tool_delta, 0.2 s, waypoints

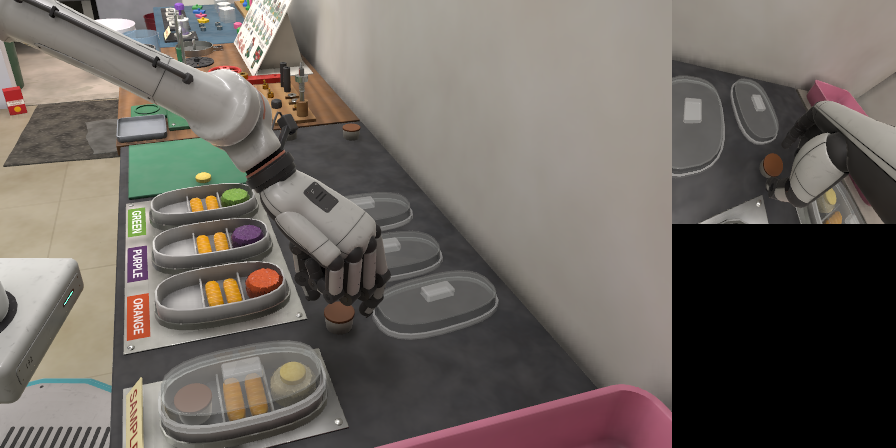R 10 509 615, 3 100 -1, 91 -3 -42, 38, tips 21 26 176, 21 107 178, 9 62 106, -14 57 94, -31 55 84. Base. Camera 563, 1 54 84, 100 -1 0

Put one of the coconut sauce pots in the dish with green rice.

R500499503500500500499t500500500i500500500m499500500r500500500l501500499 B500500500
